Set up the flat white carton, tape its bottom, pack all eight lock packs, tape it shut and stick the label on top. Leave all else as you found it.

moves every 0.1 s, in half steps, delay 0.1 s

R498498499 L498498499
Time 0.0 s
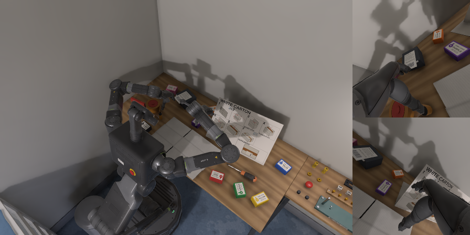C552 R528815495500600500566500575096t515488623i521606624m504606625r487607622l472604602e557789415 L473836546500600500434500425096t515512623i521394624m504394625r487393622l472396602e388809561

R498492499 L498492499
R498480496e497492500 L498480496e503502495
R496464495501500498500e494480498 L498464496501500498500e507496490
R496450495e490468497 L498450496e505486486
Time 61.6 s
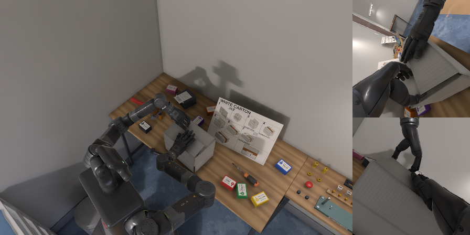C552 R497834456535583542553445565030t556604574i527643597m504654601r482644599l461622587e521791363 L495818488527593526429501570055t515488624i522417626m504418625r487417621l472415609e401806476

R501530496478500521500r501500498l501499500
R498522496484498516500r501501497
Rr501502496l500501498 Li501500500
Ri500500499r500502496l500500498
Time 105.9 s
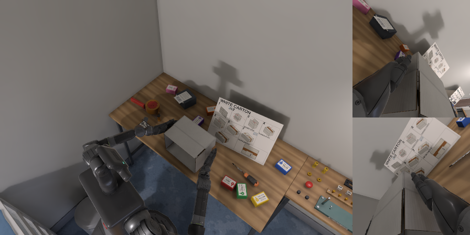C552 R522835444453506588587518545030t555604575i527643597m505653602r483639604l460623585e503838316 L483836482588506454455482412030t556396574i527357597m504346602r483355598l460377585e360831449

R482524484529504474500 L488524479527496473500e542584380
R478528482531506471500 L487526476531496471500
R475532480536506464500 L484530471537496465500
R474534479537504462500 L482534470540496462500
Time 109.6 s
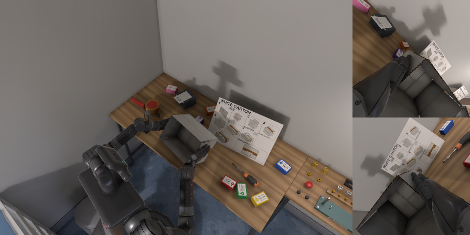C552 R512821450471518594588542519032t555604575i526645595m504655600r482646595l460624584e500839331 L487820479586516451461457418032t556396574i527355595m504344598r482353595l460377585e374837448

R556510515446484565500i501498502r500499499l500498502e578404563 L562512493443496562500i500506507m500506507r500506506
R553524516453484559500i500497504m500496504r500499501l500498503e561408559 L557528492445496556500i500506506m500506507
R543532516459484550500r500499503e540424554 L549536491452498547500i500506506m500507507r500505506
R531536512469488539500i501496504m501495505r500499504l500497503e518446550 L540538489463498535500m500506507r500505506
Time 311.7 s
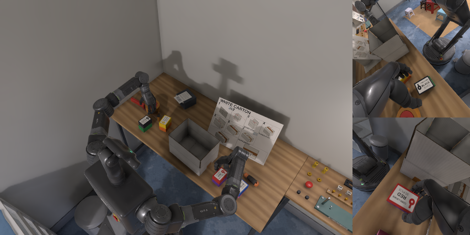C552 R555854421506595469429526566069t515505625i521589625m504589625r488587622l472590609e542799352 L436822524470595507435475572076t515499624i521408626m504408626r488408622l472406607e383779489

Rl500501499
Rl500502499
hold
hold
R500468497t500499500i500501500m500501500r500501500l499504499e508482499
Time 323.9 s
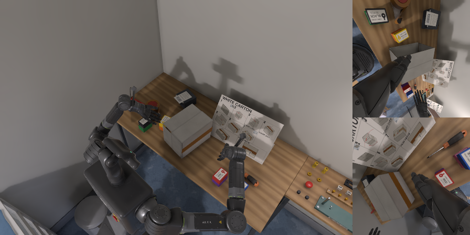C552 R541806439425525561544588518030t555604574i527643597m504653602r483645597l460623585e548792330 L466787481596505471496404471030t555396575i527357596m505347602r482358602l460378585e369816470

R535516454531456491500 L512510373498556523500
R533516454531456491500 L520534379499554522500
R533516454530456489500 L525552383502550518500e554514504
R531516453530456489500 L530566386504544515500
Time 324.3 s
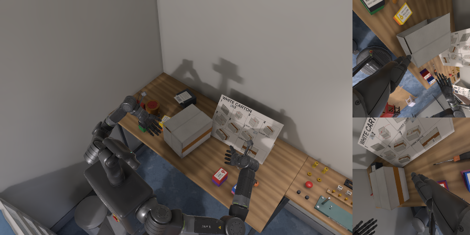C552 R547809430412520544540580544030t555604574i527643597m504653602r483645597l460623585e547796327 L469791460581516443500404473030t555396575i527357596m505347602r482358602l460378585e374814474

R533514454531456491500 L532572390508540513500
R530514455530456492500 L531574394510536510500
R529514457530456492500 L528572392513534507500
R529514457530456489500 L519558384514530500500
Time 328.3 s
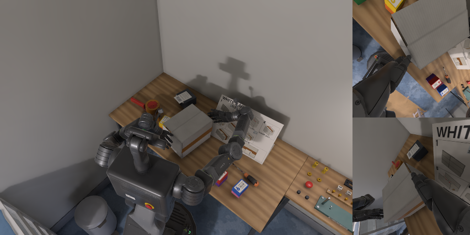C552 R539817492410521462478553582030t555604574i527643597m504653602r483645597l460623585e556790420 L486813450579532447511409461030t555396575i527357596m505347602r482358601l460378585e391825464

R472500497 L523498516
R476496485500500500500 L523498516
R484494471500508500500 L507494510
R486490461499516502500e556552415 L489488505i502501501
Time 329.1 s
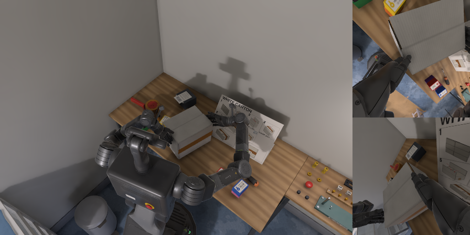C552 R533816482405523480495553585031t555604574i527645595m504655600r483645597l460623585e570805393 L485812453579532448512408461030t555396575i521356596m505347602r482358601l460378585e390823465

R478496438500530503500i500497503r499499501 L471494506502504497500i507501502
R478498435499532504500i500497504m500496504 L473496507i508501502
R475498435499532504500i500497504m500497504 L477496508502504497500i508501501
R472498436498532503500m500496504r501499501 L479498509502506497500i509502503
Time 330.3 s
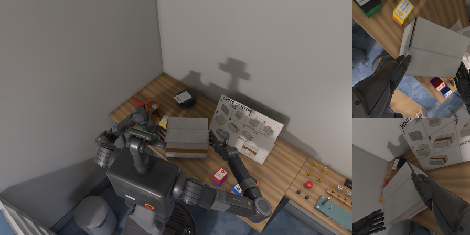C552 R523817456409523534541553574031t555604574i527644596m505654601r482644598l460623585e581800347 L475813458577533445510409460032t555396575i529353592m505347602r482358601l460378585e379821463

Rm500495506 Li505507507
Rm500494506 Li504507507
Rm500494507
Ri500495505 L504498498i503509510r500501500
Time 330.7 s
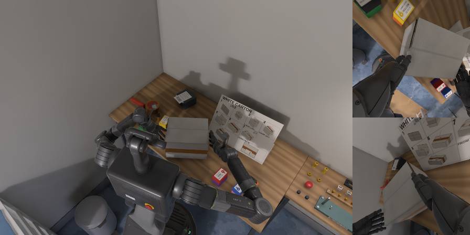C552 R523817456409523535541552574031t555604574i527644596m504654601r482644598l460623585e581798345 L475813458577533445511409460031t555396575i529355594m505347602r482358601l460378585e379821463

R489500505i500495505m500494507 L503498500 B499501498
R489500509500494503500 L502498501501502496500r500497496 B498501495
R486500512500492503500 L500496503499500494500i504508508 B496502493
R486498517500490503500 L501496506499500494500i504508508 B495503491
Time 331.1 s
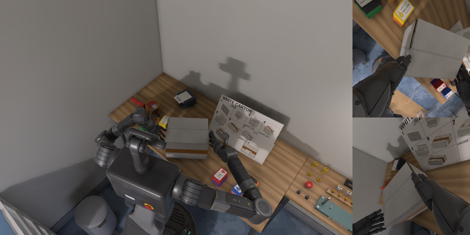C552 R524818456409523535542552574030t555604574i527644596m504654602r482644598l460623585e580799345 L475813458577534445511409460030t555396575i527356596m505347602r483360603l460378585e379821463

R486498520498490503500i500495505r500500501 L501498508499498494500i504508508 B494504488
R484498526498490503500 L499498512501498496500i505508508 B493504486
R486500530499488504500i499495506 L498498513499496494500i505508509 B492504484
R486498534500486503500i499494506r500500499 L500496514499496494500 B491505482
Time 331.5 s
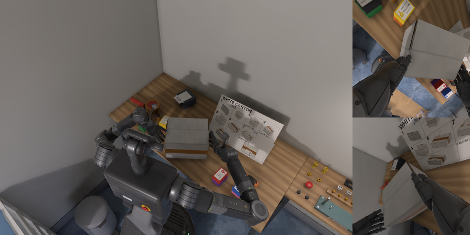C552 R523818456409523535542553574030t555604574i527643596m505654602r482645598l460623585e575803344 L474813458577534445511409460030t555396575i526357597m505347602r483359602l460378585e378821464

R484498536500486503500i499495506 L498496516499496494500i506507507 B490506480
R483498537500486503500r500499500 L499498519499494494500i506506507 B490506479
R483500542500486503500r500501500 L498498520500494493500 B489506478
R484500543500486503500i500495506m500494507 L498498520502494494500 B489507477
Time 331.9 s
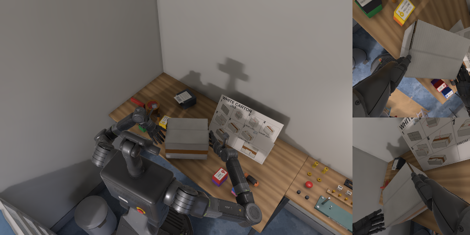C552 R523818456409523535542552574030t555604574i526644597m504654602r482645597l460623585e568807343 L474813458577533445511409461030t555396575i526357598m505347602r483359602l460378585e378820465

R483498544499484504500 L498498520502494494500i507506506 B488507476
R483498544498484503500i500495505 L496498522499492494500 B488507476
R483500547499484502500i500494506r500499500 L498496523499492494500 B487507475
R483500544500484503500 L499496522499492494500i507505504 B488507475
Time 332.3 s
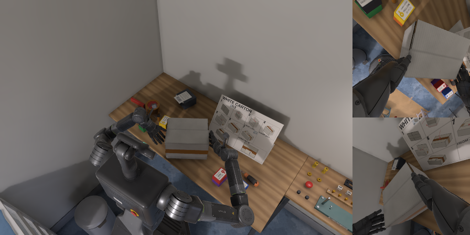C552 R523817456409523535542553574030t555604574i527644597m504654602r482645597l460623585e561809343 L474813458577534445511409460029t555396575i526357598m505347602r483359602l460378585e377820466

R482500546500484503500i500495505 L498498523500492493500i507505504 B488507475
R483498544499484504500m500493506 L496498522502492494500 B488507477
R483500544500484503500 L498498520501494496500i507507506 B488507477
R484500540500484503500m500495505 L499496519501494496500 B489507478
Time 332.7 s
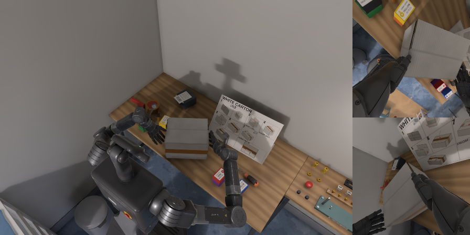C552 R523817456409523535542553574029t555604574i527643597m504653602r482645597l460623585e551811343 L474813458577534445512409460030t555396575i527356596m505347602r483358602l460378585e376819469

R485500538500486503500m500494506 L499496519499494494500 B490506479
R484498536498486503500m500495506 L500496517500494493500 B491506481
R486498534499488502500m500494506 L500496514500496493500i507506506 B491505482
R485498528500488503500 L501496513501496496500 B492504484
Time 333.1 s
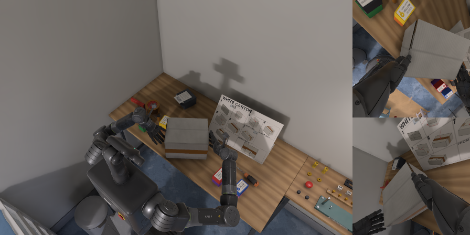C552 R523818456409523535541553574030t555604574i527643597m504653602r482645597l460623585e545811344 L474813458577533445511409460030t555396575i527357596m505347602r483358602l460378585e376819470

R485498524500488503500i500496505m500494506 L500496510501498496500 B493504486
R488500521 L503496507501498496500i506507507 B494504488
R487500518500490503500m500494507 L503496507i506508508 B495503491
R486500512i499496504 L502496504500500493500 B497502493
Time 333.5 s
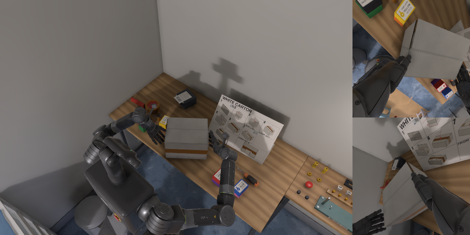C552 R523818456409523535542553574030t555604574i527644597m504653602r482645597l460623585e540810345 L474813458577534445512409460030t555396575i527356596m505347602r483358602l460378585e376818471

R489498509i499497504m500494507 Li506508508 B498501495
Ri500496504 L504496498
Ri500496504 Li506508508
Ri500496504 L505496496501504496500
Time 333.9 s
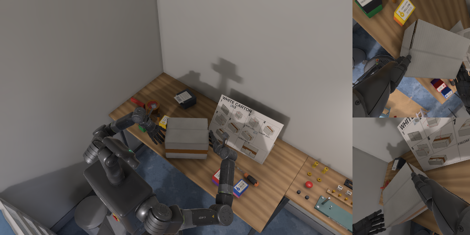C552 R523817456409523535542552574031t555604574i527644596m504654602r482645597l460623585e538810345 L474813458577533445511409461030t555396575i527357597m505347602r483358602l460378585e375818471

Ri500495505 Li506507507
Rm500494507
hold
Rm500494506
Li505506507
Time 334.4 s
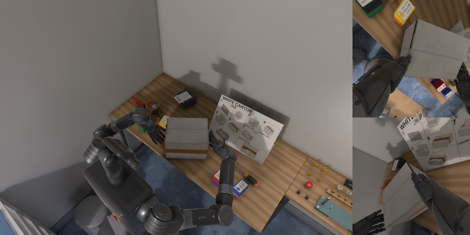C552 R523817456409523535542552574030t555604574i527644596m504654602r482645597l460623585e538810345 L474813458577533445511409461030t555396575i527357597m505347602r483358602l460378585e375818472

Rm501495505
Rm501493506 Li505506506
hold
Rm500493507
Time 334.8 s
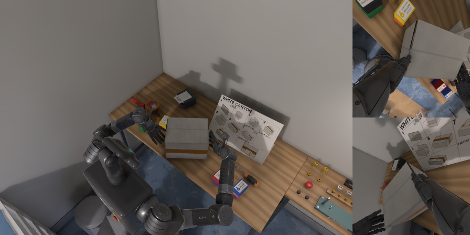C552 R523818456409523535542552574030t555604574i527644596m504653601r482645597l460623585e538810345 L474813458577533445512409460029t555396575i526359600m505347602r483358602l460378585e375818472

R487496493499496504500i500495506m500494506 L505494496i507504503
R485492487499500504500 L507490497
R481490479500508503500m500494507r500499502 L508486503i507503501
R473492473500514503500 L509486509i508503501
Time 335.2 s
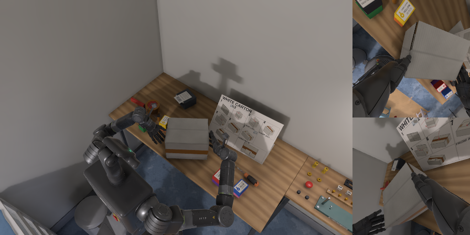C552 R523817455410523538544553573030t555604574i527644596m504653601r482645597l460623585e539810344 L474813459577533445512409461029t555396575i526359600m505347602r483358602l460378585e376818472

R466494468499520502500r500499501 L508488513i508503500
R461496465499524504500m500493508 L508488516502502494500i508503500
R458496465499526504500 L509490519i507508505
R458498465499526504500r500501499 L512490521i506506504
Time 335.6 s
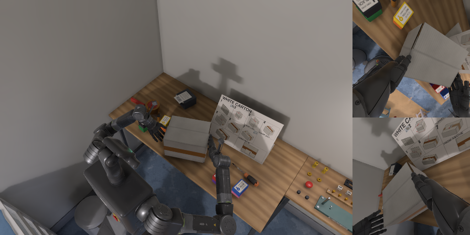C552 R519816450418523553556552564030t555604574i527643597m504653603r482644598l460623585e540811333 L475811462577534446512409460030t555396575i529355594m505347602r483358602l460378585e377817473

R456500469500528503500i500496504 L517490524499500494500i504506505
R452502468502530504500 L522490528i503506506
R449502471502532504500 L528492533499500494500
R450504474502532504500m500494506 L533492536499500494500i502506507r500498496
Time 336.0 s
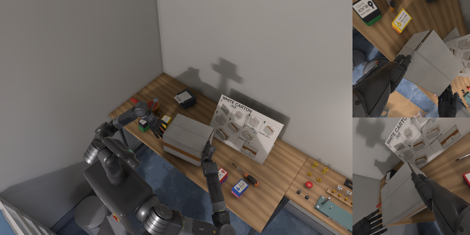C552 R513816443434523572571552548030t555604574i527644597m505653603r482645597l460623585e537815322 L478810469578534447512409460031t555396575i530357594m504345600r482356599l460378585e380815475

R457504481502528504500 L536496533i501506507
R465508487502522504500i499495505 L532500528500500493500i501505506m500503504r501500499
R487510483506512502500 L509506521505502489500i500505506r501501500
R507514476510502497500i499495506m499494506e491500457 L483512520512502484500i500504505m500504505r501504503
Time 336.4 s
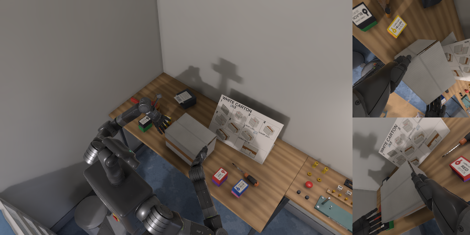C552 R508817440448523582578552535030t555604574i527644596m505653602r482645597l460623585e532821321 L482811476578534448512409459029t555396575i531360599m504345600r482353595l460378585e384814476

R515524472517498490500i499495505 L466528510524502470500i499503504r501502500
R513536472523500482500i501500500 L461544499539502459500i496497498m501500500
R500548476530502475500i501504496m500504496 L463558486552502451500i496495495m500499498r500498497
R491550481534502470500m500506494 L471562479558502446500i497494494m500498498r500499500
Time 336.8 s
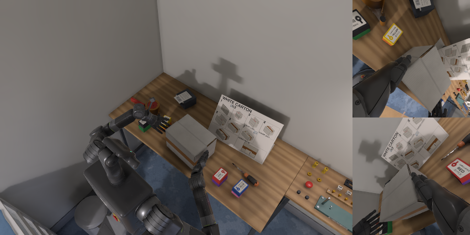C552 R511824435451516585583538541026t555604574i527641600m504648607r482645597l460623585e525825309 L476818477585526453490422439028t555396575i528360600m505348603r483355597l460378585e365821465

R488554486535502471500i500503497 L476566475562504444500
R488554486535504471500 L479568475562504444500r500500501e423550371
R489552487533504472500 L479566478560502447500e436530393
R488546489529504474500 L482560480551500453500m500500499
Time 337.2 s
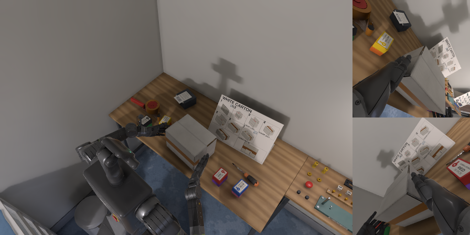C552 R508834432454506589589510545030t555604574i527644597m504653602r482645597l460623585e505837302 L472830473590512458466461415030t555396575i527356597m504346602r483355597l460378585e348829443

R491540491525504479500 L486550485544500460500m500499499r500499498
R492540494524502480500 L489548492541498463500m500500499e478444558
R495544494527502480500 L485554494547498458500m500501500e504468552
R493550493530504475500 L482562487553502450500m500501501r500499498e532512520
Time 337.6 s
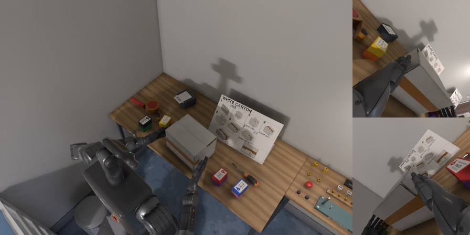C552 R506841431456497590589489544030t555604574i527644597m504653602r482645597l460623585e486845303 L469840471592500461461499408030t555396575i527356597m504347602r483356599l460378585e344822449

R491540491525504479500 L485550480545506458500
R495520494
hold
R503500500502500501500 L503498500r499497497
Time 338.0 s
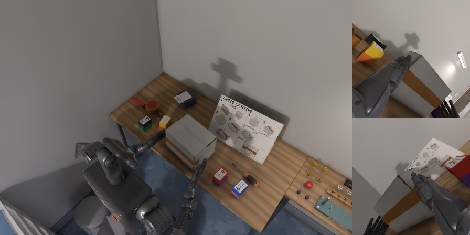C552 R505846430457492590588475540030t555604574i527644597m504653602r482645597l460623585e475847308 L466846468590491458461524411030t555396575i527356597m504347602r483357601l460378585e348826449

L503498500500500500500
Lr499497496
hold
Lr500500499
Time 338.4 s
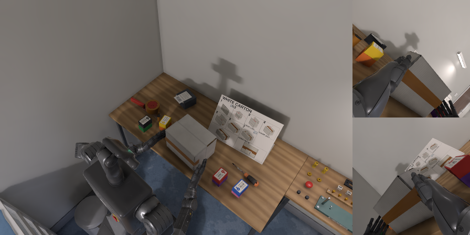C552 R505846430457491590588475540030t555604574i527644597m504653602r482645597l460623585e474848308 L467846468590491458461525411030t555396575i527356597m504347602r482354597l460378585e348826449

Lr500501501
R504500501 L506500502
R506500502
L506500502
hold
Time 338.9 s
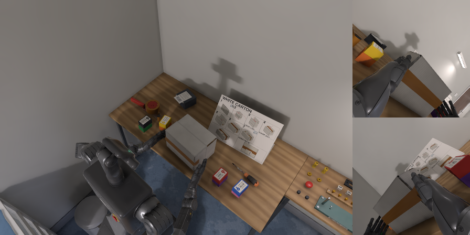C552 R505846430457491590588475540030t555604574i527644597m504653602r482645597l460623585e475848308 L467846468590491458461524411030t555396575i527356597m504347602r482355598l460378585e349826449

hold
R502500501 L502500501
R499500504 L503500502500502500500
R489500522500506500500 L510500517500506500500
R478500541500512500500 L521498530500510500500
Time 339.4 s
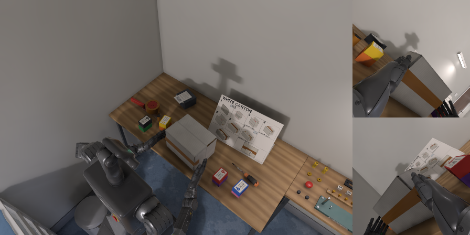C552 R505846430457491590588475540030t555604574i527644597m504653602r482645597l460623585e474848309 L467846468590491457460524412030t555396575i527356597m504347602r482355598l460378585e350826450

R472500549500514503500 L527498527
R475500546500514503500 L527498510498504499500
R479500536502512501500 L528500488498498499500
R482492529499508502500 L527492480497494500500
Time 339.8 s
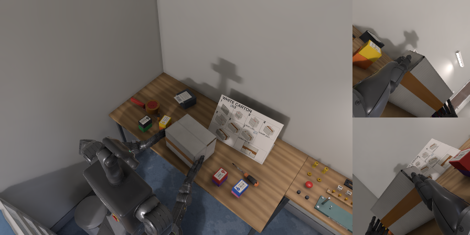C552 R500846439466490593592476531030t555604574i527644597m504654602r482645597l460623585e462850319 L472846472588490453456524413030t555396575i527356597m504347602r482355598l460378585e354826453

R492458519489504512500i500500499m500499501 L523458485489494512500
R502420514481498523500t503499500i500499501 L520422492478496524500m500502502l500499500
R511396513471496533500i500497503m500497504r500498503 L521396495471500533500i500502503l500499500
R515394513466494540500t503499501m500496505e657492490 L523394495466502537500t499499500i501503503m501504504r501503504l500501501
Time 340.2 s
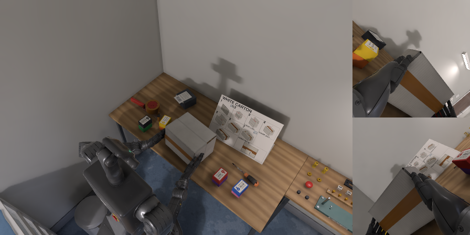C552 R500840442470493595595485529032t555604573i527646594m504656599r482647595l460623585e463850318 L475840471591493458460515410032t555396575i526355594m504344599r482353595l460376584e351826451

R518398516461494544500i500497504r500497504 L527396497463504542500i501503504m501504505l500502502e512516487
R523404519459492547500t499500501m501496505 L529402501457504546500t500499500e533496536
R524412525454490551500t497501501i500497504r500496504l500499501 L535408510454502551500t501500500i500504505e548458598
R529426531450490556500i500495505m501495505r500496504 L539422518450500553500i500503503m501505506e571440624
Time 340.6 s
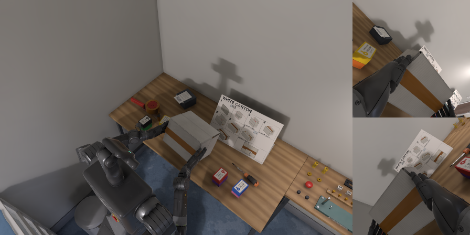C552 R505819445469510595593524528033t558603574i527646594m504656599r482647596l460623584e496846326 L479819472591510459462476410032t556396574i527355595m504344599r482353595l460376584e354827453

R533436536448490559500t497501501i500495505m501494506 L542434520448500556500m501506507
R539454538444488561500i500495505r500496504l500499502 L546456521443502560500t501500500i500504504r501504504l500502502
R541474539444488561500i500496505m500495506e590412618 L551474522441502559500m501506507
R539496538448488559500t496501501m500495506r500497504l500500501e576412589 L551498522442502554500i500504504m500506507r501505505l500502502
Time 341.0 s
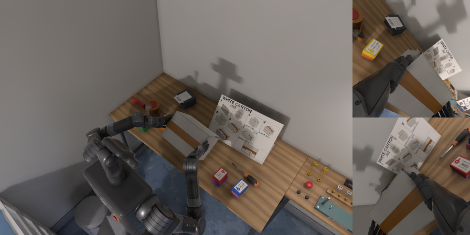C552 R512811450461526588579560517031t556604575i527644596m505654601r482645597l460623585e510838346 L485810478586526457479440422031t556396574i527356596m504345600r482353595l460377584e368818470

R536512536454492553500t499500501i500495506r500496505e567418561 L547514517449504547500t501500500i500504504m500506507r501506506
R526524529464492543500l501498502e541440542 L540524509459504537500t499500500i500504504m500507507l500502503
R516528522474494533500t498501500m501494506l500500499e521462530 L530528502467504526500i500504505m500506507
R507526515486494522500m501494506e508482516 L522526496478502514500t497499500i500504505m500506507l500501502
